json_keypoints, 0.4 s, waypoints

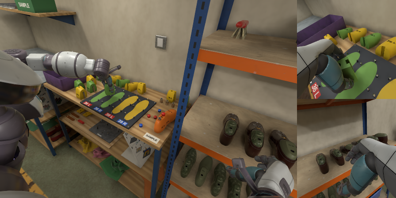R 689 -281 1082, 39 58 -71, 91 -38 19, 79, tips 21 8 153, 30 108 155, 6 108 154. L 561 588 953, 22 0 -98, 1 -100 0, 44, tips 22 -26 153, 30 -93 154, 6 -88 154. Base. Camera 268 -335 1514, 47 68 -57, 84 -54 4
{"right": {"points": [641.9, -350.5, 1167.7, 644.2, -262.3, 1072.3, 734.2, -299.9, 1091.6], "thumb": [21.4, 8.2, 153.1], "index": [29.8, 107.8, 154.8], "middle": [6.0, 108.2, 154.4]}, "left": {"points": [534.3, 587.7, 1070.5, 561.2, 556.0, 953.4, 560.5, 620.0, 953.4], "thumb": [21.6, -26.4, 153.0], "index": [29.8, -93.3, 154.4], "middle": [5.9, -88.2, 153.9]}, "base": [0.0, 0.0, 0.000]}

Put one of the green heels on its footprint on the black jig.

{"right": {"points": [641.7, -350.4, 1167.8, 644.0, -262.3, 1072.4, 734.1, -300.1, 1091.6], "thumb": [21.8, 8.0, 153.1], "index": [29.8, 108.0, 154.8], "middle": [6.0, 108.4, 154.4]}, "left": {"points": [440.7, 625.5, 1062.4, 472.9, 612.5, 944.9, 454.2, 658.3, 945.1], "thumb": [27.5, -78.2, 131.7], "index": [29.3, -56.5, 142.4], "middle": [6.6, -68.5, 146.9]}, "base": [0.2, -0.1, 0.000]}
